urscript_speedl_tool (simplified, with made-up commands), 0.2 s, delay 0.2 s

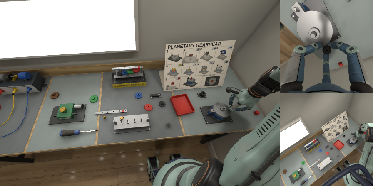R 517 609 292, 1 100 1, 84 -1 55, 30, tips 0 -23 147, 20 12 146, -20 11 146. Base. Head -6 58. Camera 700, 0 85 53, 100 0 0

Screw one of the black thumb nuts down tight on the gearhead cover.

speedl(in_tool([0.000, 0.000, 0.000, -0.03, -0.01, -2.12]), a=5)
rq_move(201)
set_thumb([0.000, 0.000, 0.000])
set_index([0.000, 0.000, 0.000])
set_middle([0.000, 0.000, 0.000])
set_base([0.000, 0.000, 0.00])
set_head([0.00, 0.00])
